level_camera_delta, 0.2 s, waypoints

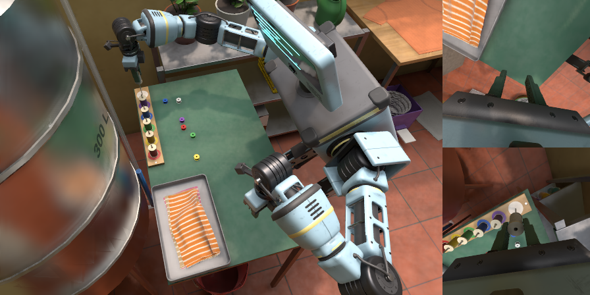R -333 862 938, 0 100 1, -2 -1 100, 29. L 118 819 352, 0 100 0, 80 0 60, 40. Base. Camera 983, 0 82 57, 100 0 0

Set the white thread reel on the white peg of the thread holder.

R500504500499499501497 L499500500500500500500 B500500500
